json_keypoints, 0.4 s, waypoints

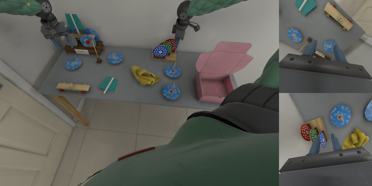R 663 -587 217, 13 -12 -98, -77 61 -18, 36. L 864 46 273, 0 -5 -100, 21 98 -5, 55. Base. Camera 127 -38 749, 48 -25 -84, -46 -89 0
{"right": {"points": [647.0, -573.2, 334.9, 684.6, -604.2, 221.8, 641.6, -570.0, 211.9]}, "left": {"points": [864.1, 52.6, 392.4, 872.0, 82.9, 270.6, 856.4, 9.2, 274.6]}, "base": [0.0, 0.0, 0.000]}

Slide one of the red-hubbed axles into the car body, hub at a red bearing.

{"right": {"points": [610.6, -565.5, 315.4, 668.4, -587.1, 208.7, 615.6, -577.5, 192.9]}, "left": {"points": [843.0, 84.5, 359.2, 858.5, 107.9, 236.6, 834.6, 36.7, 243.1]}, "base": [-0.1, -0.1, 0.000]}
